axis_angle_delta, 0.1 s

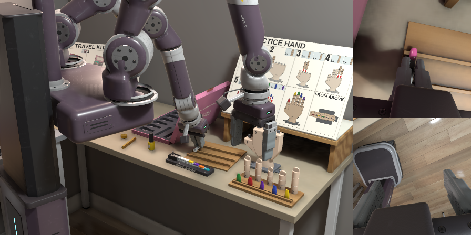R 284 -385 1012, 0 0 -100, 0 -100 0, 94. L 477 43 814, 45 19 -87, 39 -92 0, 9. Base. Camera -478 -1083 1494, 56 74 -37, 80 -61 -1

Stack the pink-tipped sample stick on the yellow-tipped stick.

right position: 0.0 0.0 0.0
left position: -0.7 -0.5 1.2; rotation: 0.02 0.02 -1.00 1.0; gripper: 0.0
base: 0.0 0.0 0.0
